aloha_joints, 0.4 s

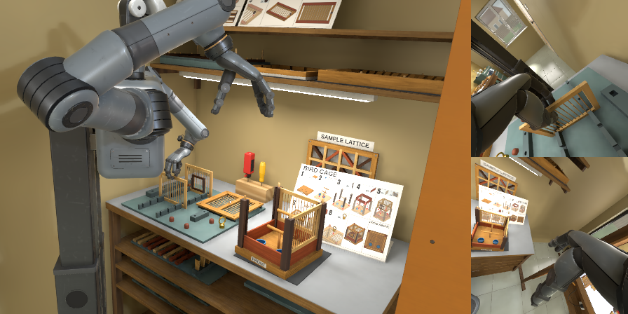R joints 99 138 -52 139 -58 82 -149, 301 -242 1441, 0 0 -100, 100 0 0, 96, tips 17 -13 122, 29 106 123, 6 107 125, -18 107 121. L joints -1 99 -45 89 122 -81 -161, 197 583 984, -5 -4 -100, 77 64 -6, 17, tips 17 -30 123, 25 -64 125, 6 -63 124, -13 -40 67. Torso joints 856. Camera 94 -1092 1588, 22 93 -29, 98 -21 6
[-0.025, 1.730, -0.793, 1.549, 2.137, -1.422, -2.801, 0.17, 0.017, -0.030, 0.123, 0.025, -0.064, 0.125, 0.006, -0.063, 0.124, -0.013, -0.040, 0.067, 1.723, 2.416, -0.905, 2.418, -1.018, 1.429, -2.600, 1.00, 0.017, -0.013, 0.122, 0.029, 0.106, 0.123, 0.006, 0.107, 0.125, -0.018, 0.107, 0.121, 0.856]

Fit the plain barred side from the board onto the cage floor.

[-0.028, 1.733, -0.794, 1.550, 2.139, -1.420, -2.804, 0.12, 0.017, -0.033, 0.123, 0.024, -0.057, 0.124, 0.006, -0.058, 0.124, -0.013, -0.040, 0.066, 1.723, 2.416, -0.905, 2.418, -1.018, 1.429, -2.599, 1.00, 0.017, -0.013, 0.122, 0.029, 0.106, 0.124, 0.006, 0.107, 0.125, -0.018, 0.107, 0.121, 0.856]
